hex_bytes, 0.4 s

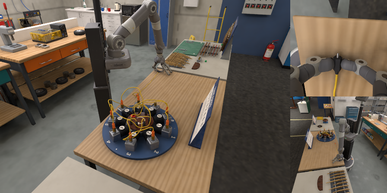R 150 800 1670, 4 100 -1, 90 -4 -43, 11, tips 0 -20 157, 30 119 162, 0 14 160, -30 115 165. Base. Camera 1644, 0 56 83, 100 0 0

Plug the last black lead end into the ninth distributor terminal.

8048037D3800800800FFF8008008008007DE8198007F28028007EE80D800800800
